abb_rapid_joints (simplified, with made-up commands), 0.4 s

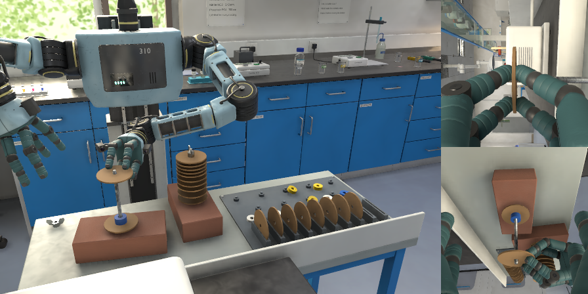R joints 119 56 -116 91 -57 73 38, 522 -232 224, 7 37 -93, -99 17 0, 112, tips 19 -66 131, 19 66 131, -19 66 131, -19 -66 131. L joints 67 16 -103 108 -30 -77 101, 517 -88 183, 94 -34 0, 0 0 -100, 0, tips 19 6 131, 19 -7 131, -19 -6 130, -19 7 130. Torso joints 679. Base. Camera 1255 -88 534, -87 28 -39, 31 95 0
T_ROB_R: MoveAbsJ [118.5,55.6,-116.3,91.0,-57.3,73.1,38.3], v10, fine, tool0;
T_ROB_R: g_MoveTo 111.7;
T_ROB_R: Set_thumb [18.6,-65.9,131.1];
T_ROB_R: Set_index [18.6,65.8,131.2];
T_ROB_R: Set_middle [-18.6,65.7,131.2];
T_ROB_R: Set_ring [-18.6,-65.7,131.2];
T_ROB_L: MoveAbsJ [67.3,16.1,-102.9,108.0,-29.6,-77.5,100.8], v10, fine, tool0;
T_ROB_L: g_MoveTo 0.0;
T_ROB_L: Set_thumb [18.6,6.0,130.6];
T_ROB_L: Set_index [18.6,-7.3,130.7];
T_ROB_L: Set_middle [-18.6,-6.3,130.2];
T_ROB_L: Set_ring [-18.6,7.3,129.6];
Set_torso [679.3];
Set_base [0.0,0.0,0.0];

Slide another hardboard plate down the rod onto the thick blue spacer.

T_ROB_R: MoveAbsJ [118.6,55.6,-116.3,91.0,-57.3,73.1,38.3], v10, fine, tool0;
T_ROB_R: Set_thumb [18.6,-65.8,131.2];
T_ROB_R: Set_index [18.6,65.7,131.2];
T_ROB_L: MoveAbsJ [64.1,14.8,-105.4,102.9,-28.1,-74.7,102.9], v150, fine, tool0;
T_ROB_L: Set_thumb [18.6,-10.3,122.5];
T_ROB_L: Set_index [18.6,15.8,117.6];
T_ROB_L: Set_middle [-18.6,14.8,118.4];
T_ROB_L: Set_ring [-18.6,-11.6,119.0];
Set_base [0.1,0.0,0.0];
